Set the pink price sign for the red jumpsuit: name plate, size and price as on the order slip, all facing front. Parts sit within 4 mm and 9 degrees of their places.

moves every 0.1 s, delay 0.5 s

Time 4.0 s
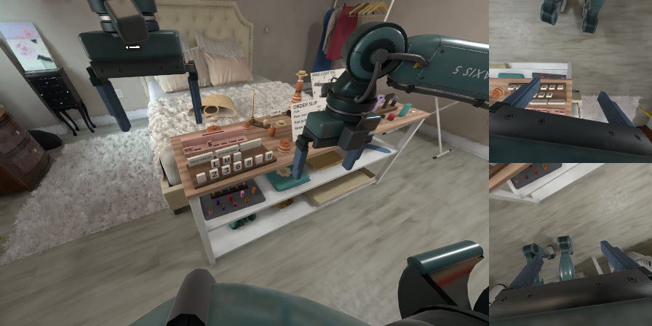C540 R542565319500600500598500522110e611521296 L463538320500600499403500477110e406496274 E487541

hold
B503498498
B511493491
B522487482
B533481473
B542475467
B548470462
B551467458
B552467457
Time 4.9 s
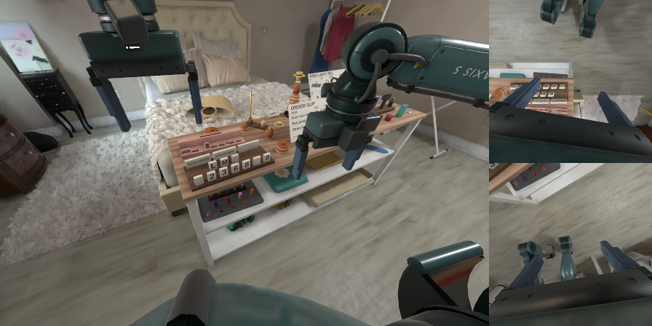C540 R542565319500600501598500522110e612521296 L463538320500600499403500477110e406496275 E487541

B552468458
B549469460
B544473464
B536478470
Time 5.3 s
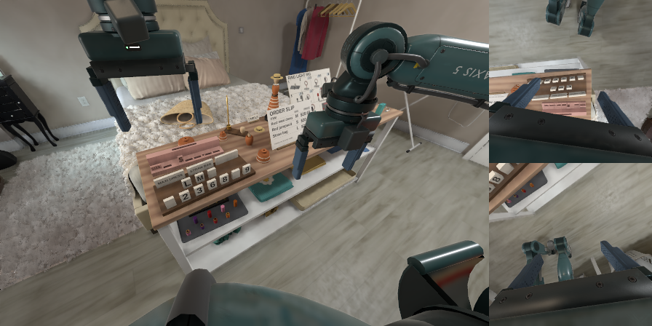C540 R542565319500600500598500522110e609521294 L463538320500600499403500477110e404496269 E487541

B527484478
B516490486
hold
hold
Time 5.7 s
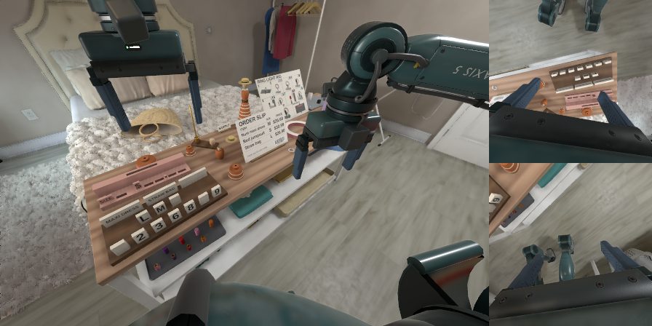C540 R542565319500600500598500522110e610521294 L463538320500600499403500477110e404496270 E487541

hold
hold
hold
hold
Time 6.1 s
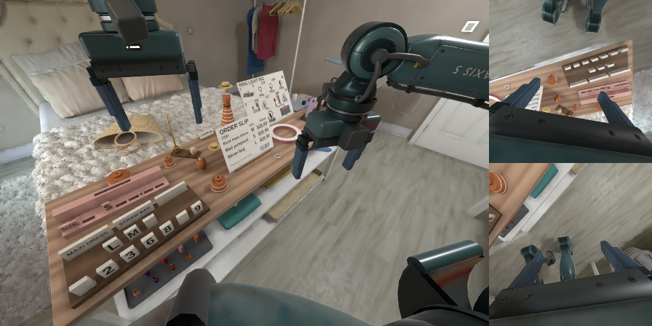C541 R541565319500600500598500522110e611521295 L463538320500600499403500477110e406496274 E487541

E503500
E521502
E551506
E582510
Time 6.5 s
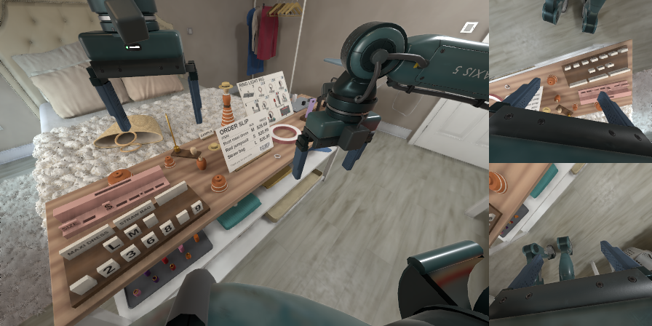C540 R542565319500600500598500522110e611521296 L463538320500600499403500477110e406496274 E487541

E598512
E594511
E569508
hold
hold
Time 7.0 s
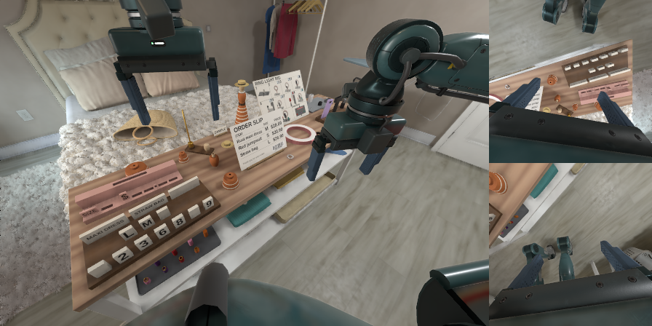C541 R552565313500600500600500510110e619521282 L475538324500600499401500489110e412496285 E494541

hold
hold
hold
hold
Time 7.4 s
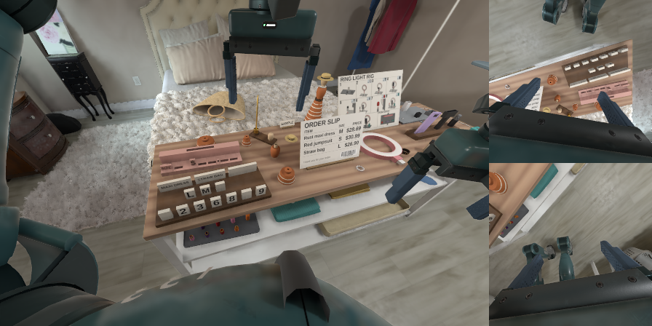C544 R579564289500600500596500473110e629520235 L510537327500600499403500526110e438495314 E515544

L500501501500499500460
L499506503500495500460
L499512507500488500460
L498521512500479500500
L497530516500470500500
L496538521500462499500e496508505
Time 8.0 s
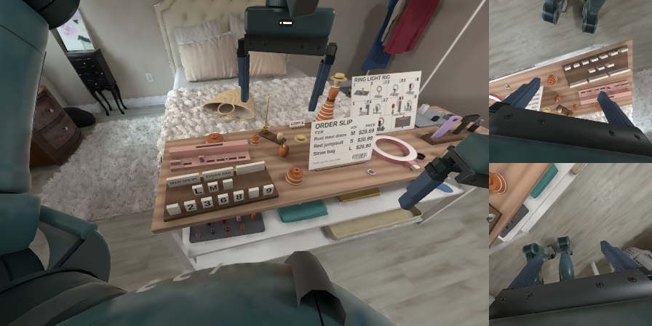C544 R581564286500600500595500470110e629520231 L513537326500600499404500529110e441495315 E517544

L496544525500457499460e497509505
L495546526500454500460e500511507
L495547526500453500460e502513508
L495546526501453500460e504513507
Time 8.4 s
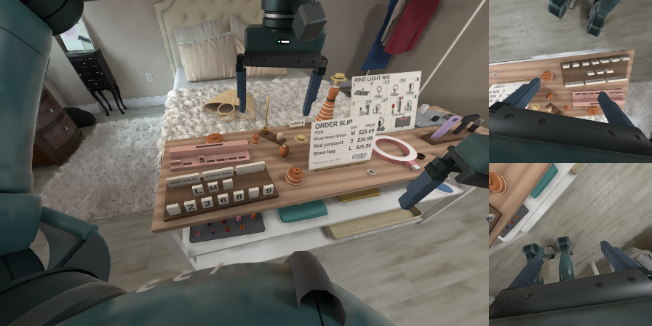C544 R581564286500600500595500470110e629520231 L513544330500600499400500505110e440496317 E517544

L495546526501453500460e506515508
L496547526500452499461e508516508
L496546526500454499500
L496542524501458500500
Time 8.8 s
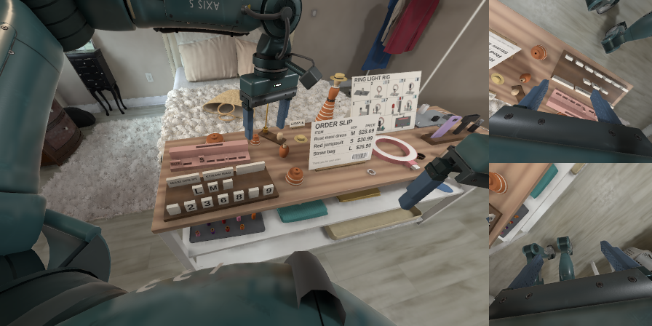C544 R581564286500600500595500470110e629520231 L511563341500600499418499442076e439501319 E517544

L496538520501465500500
L497533513500476500500
L499527506500487500500e502520507
L500518502
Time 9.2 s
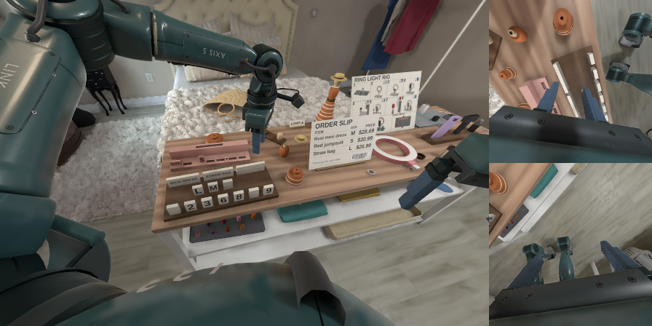C544 R581564286500600500595500470110e629520231 L508584352500600499477499403040e442507323 E517544

L499510501
L500503500500500500500
hold
hold
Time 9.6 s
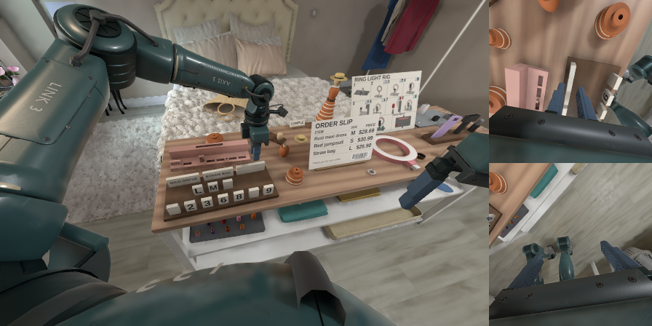C544 R581564286500600500595500470110e629520231 L507600360500600499522500402024e446515326 E517544

L500500500
hold
hold
hold
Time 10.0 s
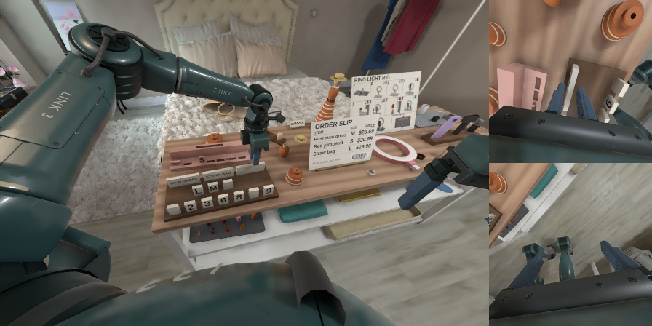C544 R581564286500600500595500470110e629520231 L507604360500600500524500403024e446520327 E517544

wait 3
L498505499
L498511498500499500500
L498516498
L499517499
L500516500
L500513500
L500507499
L500502500
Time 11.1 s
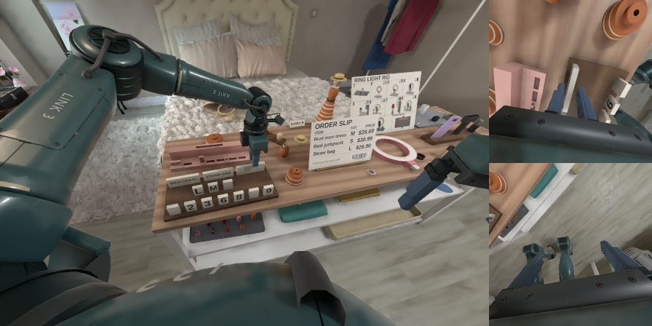C544 R581564286500600500595500470110e629520231 L506607360500600500525500403024e446521328 E517544

hold
L500500500500500500476
hold
hold
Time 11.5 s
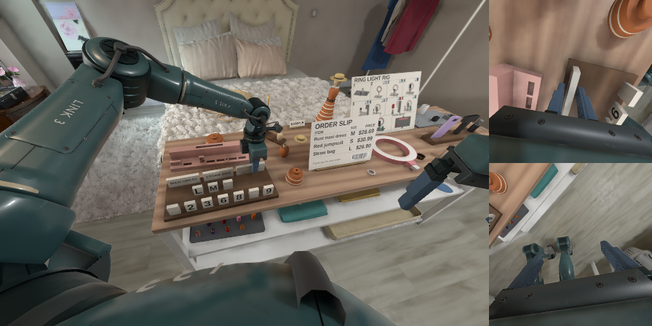C544 R581564286500600500595500470110e629520231 L506613359500600500525500403024e447525328 E517544

hold
hold
hold
L500490500
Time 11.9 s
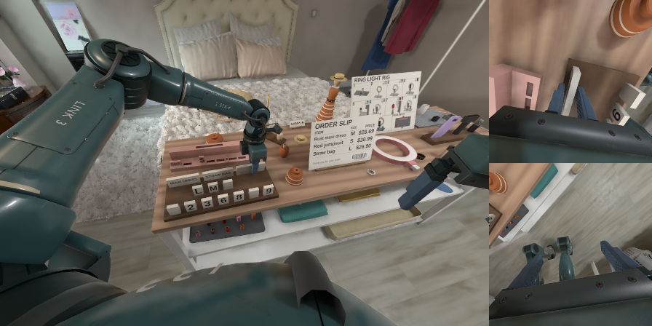C544 R581564286500600500595500470110e629520231 L506614359500600500525500403019e447525328 E517544

L500479500
L500468500
L498462501500498500500
L494459503500489500500
L489464505500479500500
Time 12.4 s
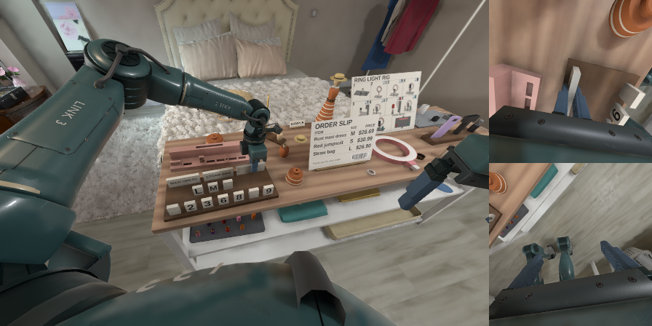C544 R581564286500600500595500470110e629520231 L506614359500600500525500403010e447525328 E517544

L483476509500468500500
L479487512500458500500
L476493513500454500500e485498497
L476495513500454500500e483504499
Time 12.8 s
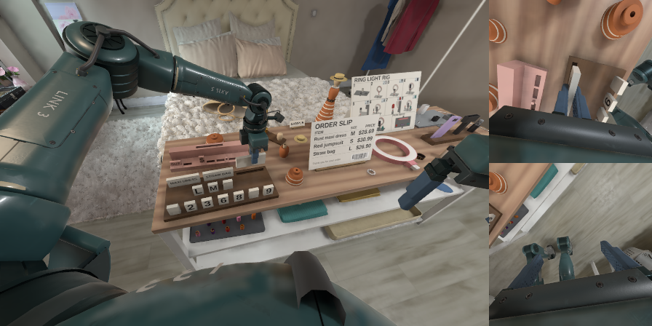C544 R581564286500600500595500470110e629520231 L506604359500600500526500403010e444518327 E517544

L476496513500454500500e483505499
L477498513500454500500e485504499
L477499513500454500500e485506499
L476499513500453500500
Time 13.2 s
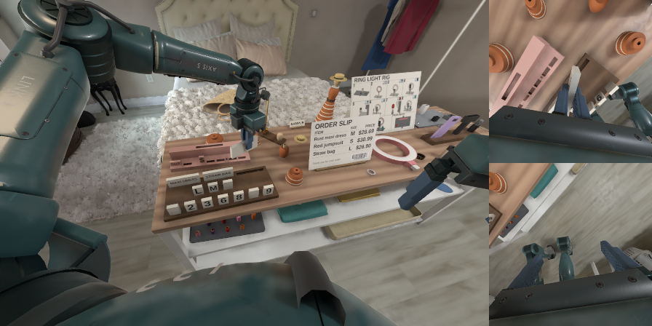C544 R581564286500600500595500470110e629520231 L499590363500600500567500426010e439512325 E517544

L476500513500453500500e487505498
L477500513500454500500e487506498
L476500512500454500500
L476500512500454499500e489503498
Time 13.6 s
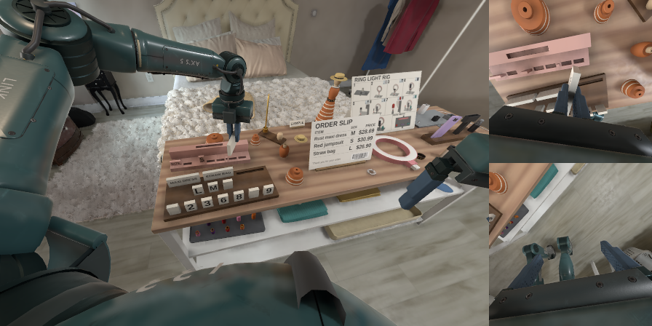C544 R581564286500600500595500470110e629520231 L489588369500600500599500486010e432514324 E517544

L477499513500454499500e490506499
L477500513500454500500
L478500512500455500500
L479501511500459500500e493507500
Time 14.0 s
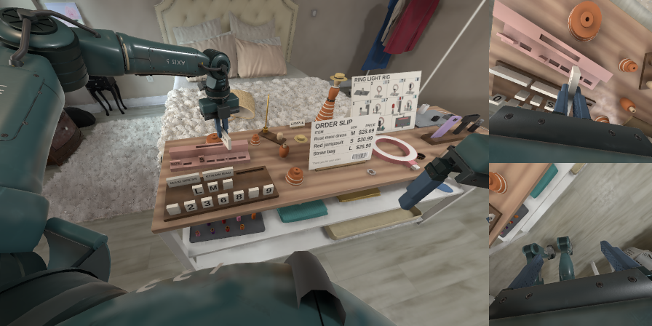C544 R581564286500600500595500470110e629520231 L478588374500600500585500553010e426516323 E517544

L485507508500470500500e494511501
L491514505500482500500
L496512503500492500500
L499508501
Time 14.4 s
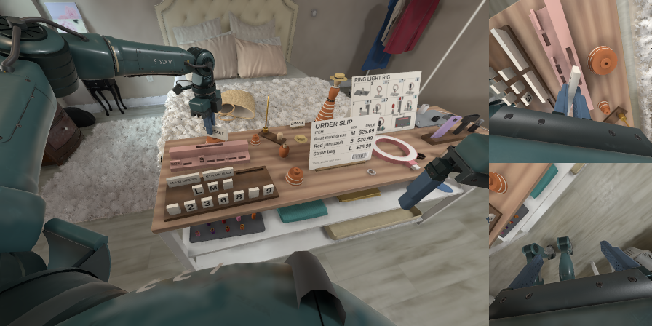C544 R581564286500600500595500470110e629520231 L468588380500600500530500595010e422518323 E517544

hold
hold
hold
hold
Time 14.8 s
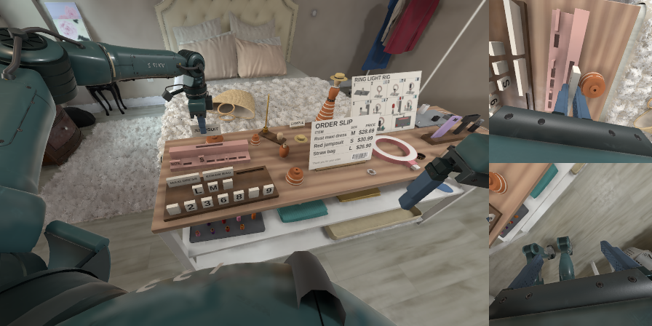C544 R581564286500600500595500470110e629520231 L461591383500600500485500599010e419521323 E517544

hold
L502507497
L503514495500499500500
L502519496
L501519499
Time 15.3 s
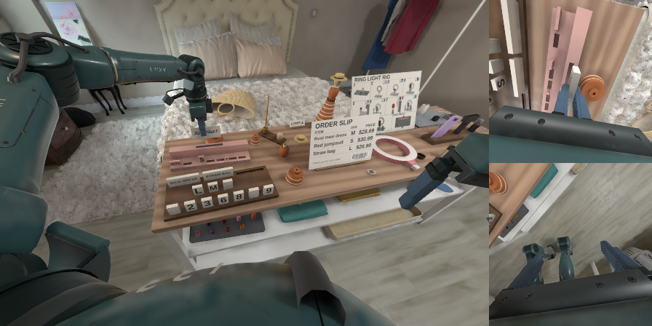C544 R581564286500600500595500470110e629520231 L461593384500600500483500599010e420522323 E517544

L500515500
L500510500
L500508500
L500508499
